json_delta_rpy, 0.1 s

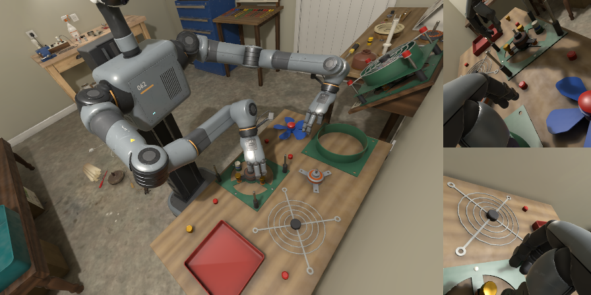R 520 2 109, 0 0 -100, 63 -78 1, 30, tips 17 24 123, 26 70 124, 6 70 124, -13 40 67. L 603 330 94, 1 0 -100, 13 99 0, 96, tips 17 13 122, 29 -106 123, 6 -107 125, -13 -40 67. Base. Camera 772 -376 731, -51 47 -72, 80 57 -20

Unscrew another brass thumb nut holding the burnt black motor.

{"right": {"position": {"x": 1.4, "y": 2.7, "z": -5.7}, "rotation": {"roll": 0.0, "pitch": -0.1, "yaw": -1.2}}}
